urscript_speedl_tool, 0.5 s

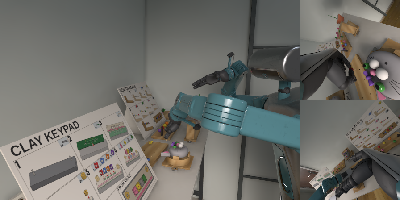R 255 96 1011, -55 11 -83, -75 39 54, 96, tips 15 -12 123, 21 106 124, 4 106 125. L 64 331 913, -50 86 11, -21 0 -98, 0, tips 18 -34 106, 19 -56 108, 7 -44 68. Camera 408, 0 18 98, 100 0 0

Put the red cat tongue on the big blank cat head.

speedl(in_tool([0.000, 0.000, 0.000, 0.00, 0.00, 0.00]), a=5) # right
rq_move(0) # right
set_thumb([0.000, 0.000, 0.000]) # right
set_index([0.000, 0.000, 0.000]) # right
set_middle([0.000, 0.000, 0.000]) # right
speedl(in_tool([0.097, 0.091, -0.093, 0.11, 0.00, 0.19]), a=5) # left
rq_move(255) # left
set_thumb([0.000, 0.000, 0.000]) # left
set_index([0.000, 0.002, 0.000]) # left
set_middle([0.000, -0.002, -0.002]) # left
